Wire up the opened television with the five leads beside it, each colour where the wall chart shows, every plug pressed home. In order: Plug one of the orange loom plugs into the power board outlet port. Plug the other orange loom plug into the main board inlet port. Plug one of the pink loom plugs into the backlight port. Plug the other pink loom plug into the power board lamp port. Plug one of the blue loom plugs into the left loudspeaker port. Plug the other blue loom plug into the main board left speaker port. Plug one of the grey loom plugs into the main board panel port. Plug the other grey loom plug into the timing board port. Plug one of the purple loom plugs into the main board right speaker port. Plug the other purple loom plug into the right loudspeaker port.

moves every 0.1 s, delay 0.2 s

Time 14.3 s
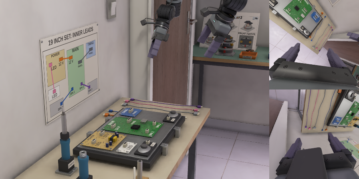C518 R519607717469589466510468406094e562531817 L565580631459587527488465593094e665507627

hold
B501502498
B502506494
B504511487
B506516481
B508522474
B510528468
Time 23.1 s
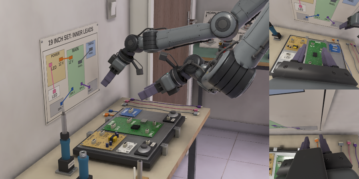C518 R468625663441580513521500598036e583558627 L507614594421553531536500593054e560567494

R500520501e500520500 L500520500e501521500
R500519500e500521499 L500520500e500520499
R500520499e500521499 L500520500e500520500
R500521500e500521500 L499520500e500520500
R500520500e500521500 L500520500e500520500
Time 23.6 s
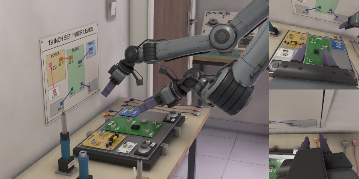C518 R468637663441580513521500598036e583571627 L507626593421553531536500593054e560580494

R500516500e501521499 L500516500e499519499
R500510500e501518498 L500510500e498515499
R500504500
hold
hold
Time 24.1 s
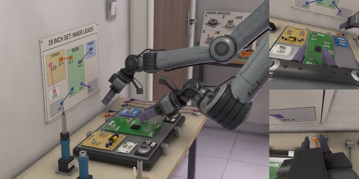C518 R468645663441580513521500598036e583580627 L507633594421553531536500593054e560589494

hold
hold
R500509500500498500500
R500518500500495500500
R501524501499494500500
R501525501499494501500
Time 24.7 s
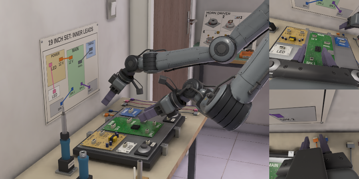C518 R468647663441580511518500598036e582579629 L507633593421553530536500593054e560589494

R501520500500496501500
R501514499500498500500
R500509499
R500504500
hold
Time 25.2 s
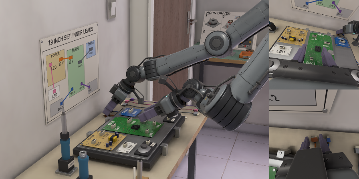C518 R468658663440580506511500599036e579574636 L507633593421553530536500593054e560589494

R500501499500500500464
R500501500
hold
hold
hold
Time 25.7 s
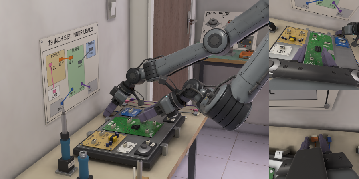C518 R468659663440580506511500599032e579574636 L507633593421553530536500593054e560589494

hold
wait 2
R505494508
R511487518
R517478527
R520467532
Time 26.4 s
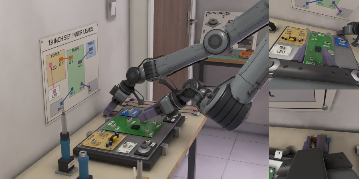C518 R469657665440580506511500599023e580576635 L507633593421553531536500593054e560589494

R518457530503499500500
R514451524507498500500
R508447515513496500500
R505444509518495501500
R503443505519494501500e513508510
